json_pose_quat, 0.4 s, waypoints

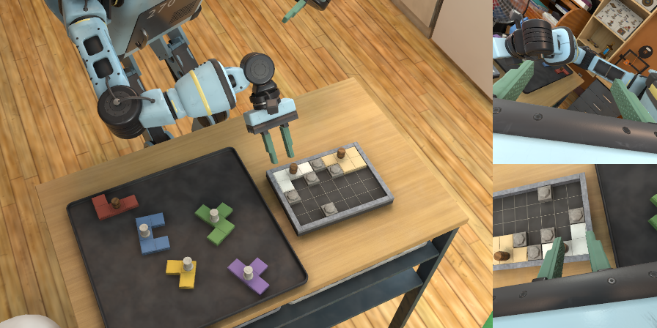R 642 -136 920, 61 -19 -77, -31 -95 -1, 31. L 404 47 1125, 18 -98 -7, -91 -19 36, 110. Base. Camera 1185 -785 1984, -43 43 -79, 70 72 0
{"right": {"position": [0.642, -0.136, 0.920], "rotation": [0.050, 0.928, -0.151, 0.336], "gripper": 0.031}, "left": {"position": [0.404, 0.047, 1.125], "rotation": [0.526, 0.637, -0.359, 0.435], "gripper": 0.110}, "base": [0.000, 0.000, 0.000]}

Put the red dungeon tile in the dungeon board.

{"right": {"position": [0.567, -0.260, 0.914], "rotation": [0.103, 0.893, -0.306, 0.314], "gripper": 0.035}, "left": {"position": [0.404, 0.046, 1.125], "rotation": [0.525, 0.637, -0.359, 0.435]}}
